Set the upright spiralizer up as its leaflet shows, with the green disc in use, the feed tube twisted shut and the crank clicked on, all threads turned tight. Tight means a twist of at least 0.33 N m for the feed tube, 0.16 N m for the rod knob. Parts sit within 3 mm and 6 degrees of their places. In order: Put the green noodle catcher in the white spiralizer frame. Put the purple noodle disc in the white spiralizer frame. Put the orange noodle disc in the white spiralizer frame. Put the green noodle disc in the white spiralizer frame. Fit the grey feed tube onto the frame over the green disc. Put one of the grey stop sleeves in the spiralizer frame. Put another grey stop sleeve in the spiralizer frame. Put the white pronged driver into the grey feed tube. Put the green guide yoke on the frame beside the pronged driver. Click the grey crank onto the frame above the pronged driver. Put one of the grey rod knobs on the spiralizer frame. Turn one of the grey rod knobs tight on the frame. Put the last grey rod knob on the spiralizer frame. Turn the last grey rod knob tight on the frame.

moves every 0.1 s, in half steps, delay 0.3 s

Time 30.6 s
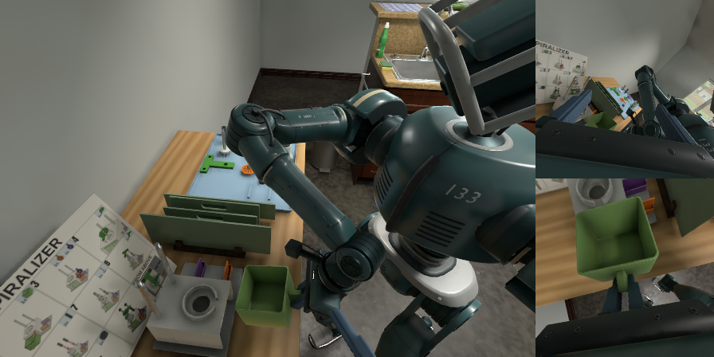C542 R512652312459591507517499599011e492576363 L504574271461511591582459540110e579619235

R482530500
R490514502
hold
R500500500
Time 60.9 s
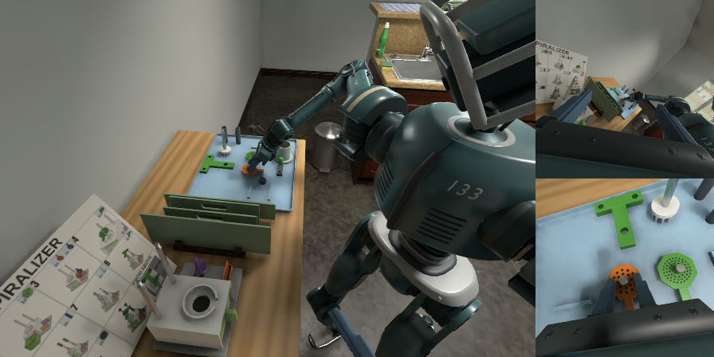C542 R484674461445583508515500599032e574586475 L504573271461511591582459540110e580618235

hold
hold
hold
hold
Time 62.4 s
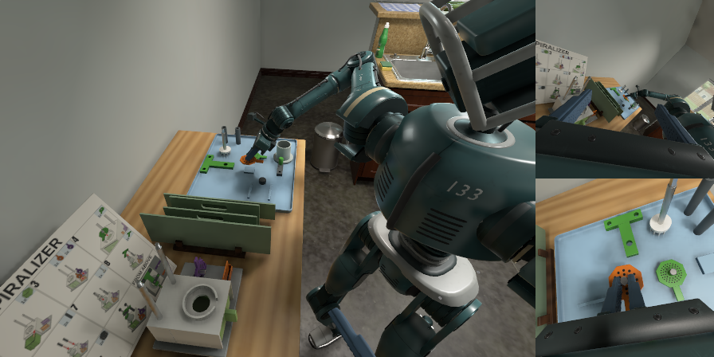C542 R483654458444582508523507597012e579578474 L504573271461510591582459540110e580618235

R460408427464548513500e447532511
R452422421460552514500e423530514
R447438416458554514500e396526513
R448454412456554513500e384522503
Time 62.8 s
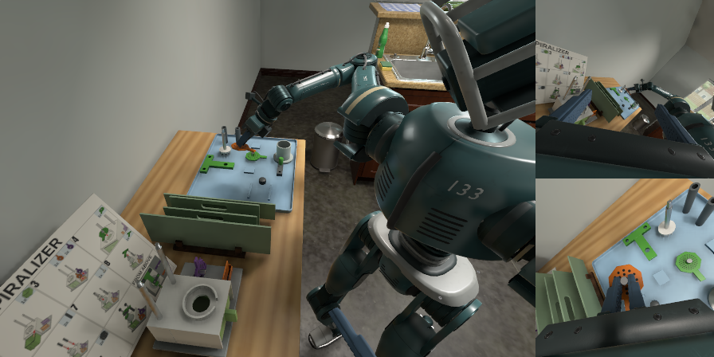C542 R475632444440579508550531581012e575582475 L504573271461510591582459540110e580618235

R451466409454554513500e377514493
R459474405454554513500
R467482399452552514500
R475488395452550516500
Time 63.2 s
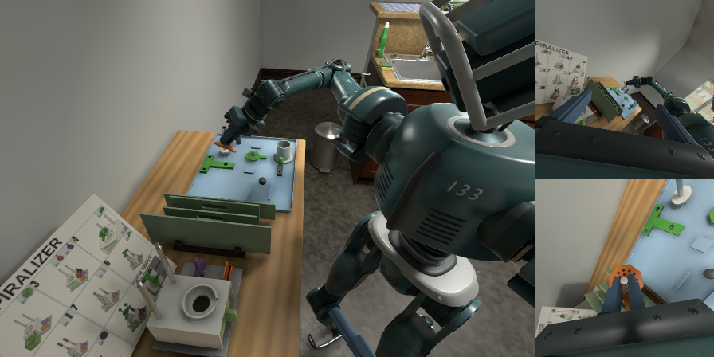C542 R464621425435575508571557542012e551586476 L504573271461511591582459540110e580618235

R484494391450550514500
R494498388450550514500
R502504390450550514500
R510510395447548513500
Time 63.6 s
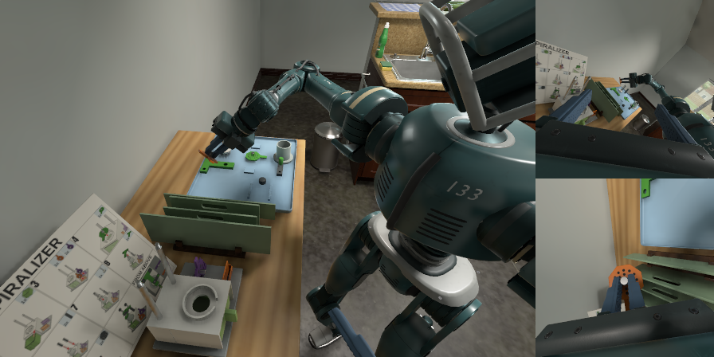C542 R458618403429570508570571492012e525585468 L504573271461511591582459540110e580618235

R519516401446546513500e411502410
R528522405446546513500e417506403
R538530409446546513500
R542538412446546513500
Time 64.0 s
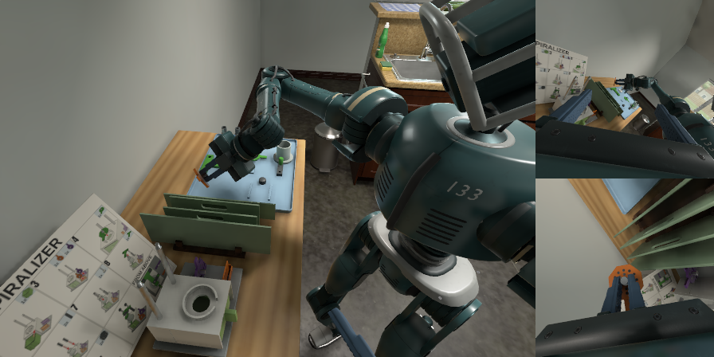C542 R460619380425566509551566444012e502584450 L504573271461511591582459540110e580618235

R545550415447544513500
R548564418449540512500e459542380
R548578425451536512500e469510378
R546584433455532511500e479496378
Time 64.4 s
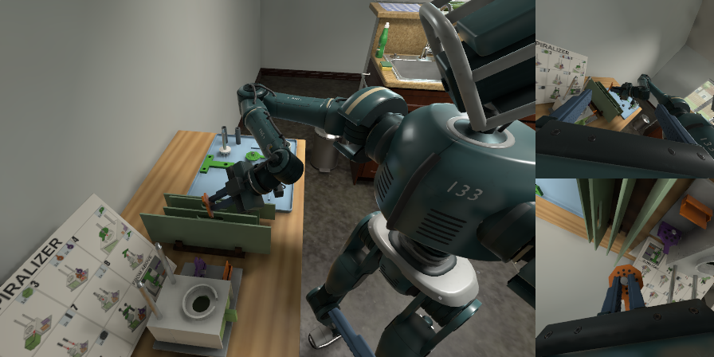C542 R469627361421560510520541411012e488592426 L504573271461511591582459540110e580618235

R538584446461528507500e493512393
R529580456468522506500e502528415
R514574472478514503500e506534449
R501564485488508501500
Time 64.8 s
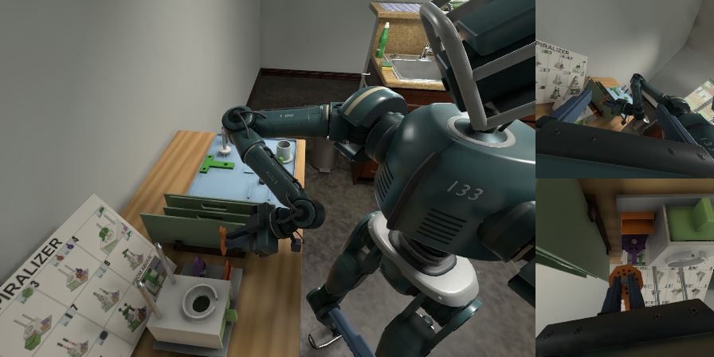C542 R478645346418556510495511401012e483595401 L504574271461510591582459540110e580618235

R493550496
R491536498498502500500
R496518499
hold
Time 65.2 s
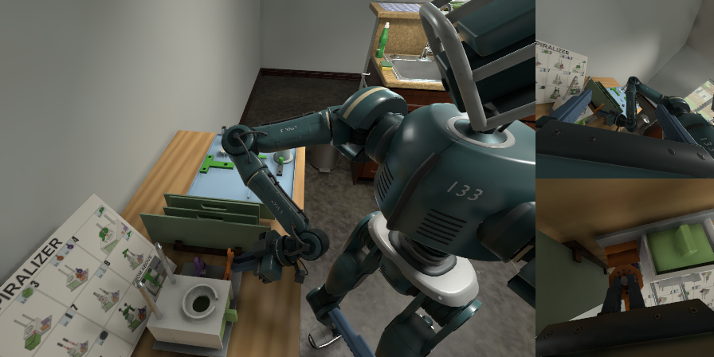C542 R479658342417555510488500401012e485602394 L504573271461511591582459540110e580618235

hold
hold
hold
hold
hold
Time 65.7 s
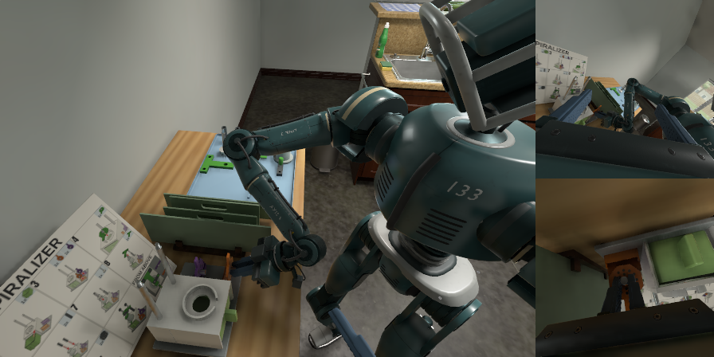C542 R478661342417555511487500401012e485603394 L504573271461510591582459540110e580618235

R498502500
R494504501
R492506502
R490508500
R490508500498500500500
R492508500
R498510500
